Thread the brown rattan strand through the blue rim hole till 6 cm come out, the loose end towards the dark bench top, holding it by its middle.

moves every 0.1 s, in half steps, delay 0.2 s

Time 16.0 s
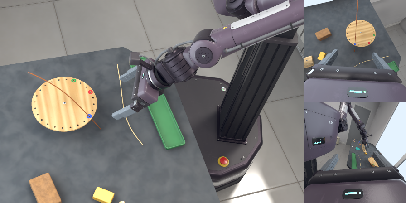C556 R524735563527507404412462472110e578747665 L506772432439579506513502599110e611674436

hold
hold
hold
hold
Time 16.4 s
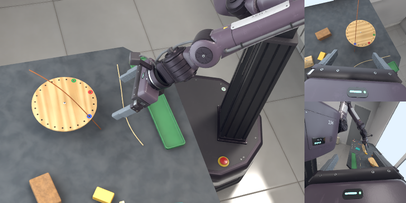C556 R524735563527507404412462472110e578747665 L506772432439579506513502599110e611674436

hold
hold
hold
hold
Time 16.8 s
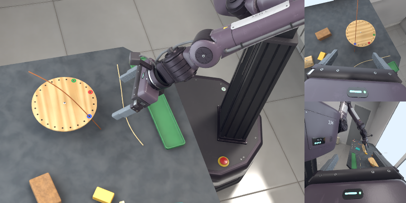C556 R524735563527507404412462472110e578747665 L506772432439579506513502599110e611674436

done
